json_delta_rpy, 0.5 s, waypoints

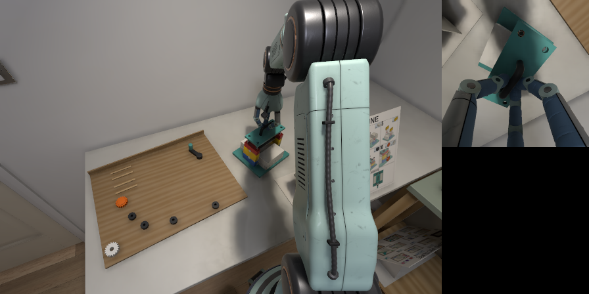R 401 -349 174, -1 -1 -100, 100 3 -1, 4, tips 0 -18 146, 5 3 146, -6 3 146. Base. Head -39 48. Camera 34 160 721, 52 -42 -74, -63 -78 0

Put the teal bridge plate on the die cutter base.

{"arm": {"position": {"x": 0.3, "y": -0.2, "z": -12.8}, "rotation": {"roll": 0.0, "pitch": 0.3, "yaw": 0.0}, "grip": 0.04, "thumb": {"thumb_x": 0.0, "thumb_y": 16.4, "thumb_z": -7.9}, "index": {"index_x": -18.9, "index_y": -11.0, "index_z": -13.9}, "middle": {"middle_x": 18.5, "middle_y": -10.9, "middle_z": -13.1}}, "base": {"forward": -0.2, "left": 0.0, "turn_left": 0.0}, "head": {"pan": 0.1, "tilt": 0.0}}
